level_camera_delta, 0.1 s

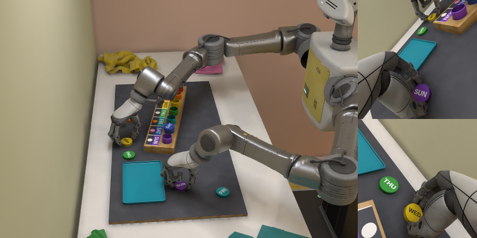R -184 986 1401, 0 100 0, -87 0 -49, 36, tips 14 24 134, 25 76 136, 7 76 135, -11 44 68. L 8 985 1159, 0 100 0, 94 0 -34, 35, tips 14 -25 134, 26 -77 136, 7 -76 135, -11 -44 66. Base. Camera 1015, 0 54 84, 100 0 0

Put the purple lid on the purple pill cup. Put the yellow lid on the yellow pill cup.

R500484501500500500485t500505499i500498500m500498499r500500499 L500481501500500500485t500496499i500503499m500502499r500499499
